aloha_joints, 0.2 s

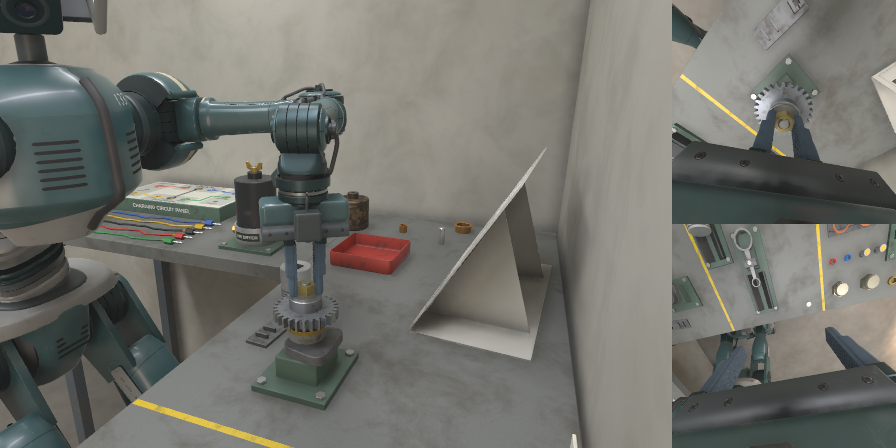R joints 3 122 19 109 -52 98 -153, 331 -368 348, 0 0 -100, 0 -100 0, 110. L joints 93 17 -90 92 93 -91 -162, 450 20 140, 0 0 -100, 83 55 0, 23. Torso joints 355. Base. Camera 709 -505 406, -36 89 -29, 93 38 -1
[1.616, 0.304, -1.573, 1.605, 1.616, -1.584, -2.828, 0.21, 0.053, 2.137, 0.337, 1.905, -0.902, 1.706, -2.676, 1.00, 0.355, 0.000, 0.000, 0.000]

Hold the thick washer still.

[1.615, 0.304, -1.574, 1.605, 1.614, -1.584, -2.829, 0.00, 0.053, 2.138, 0.338, 1.904, -0.902, 1.707, -2.677, 1.00, 0.355, 0.000, 0.000, 0.000]
